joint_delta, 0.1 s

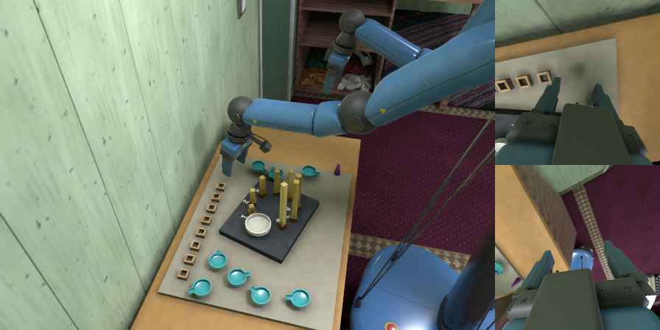R joints -2 10 103 0 -103 2, 524 -200 153, 17 0 -98, 0 -100 0, 94. L joints 1 37 43 1 -70 -9, 674 216 57, 17 -2 -98, -14 -99 0, 60. Torso joints 830. Camera 175 1003 935, 36 -63 -69, -88 -47 -3

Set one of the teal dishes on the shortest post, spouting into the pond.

R500499501500500500500 L491472559498469508500
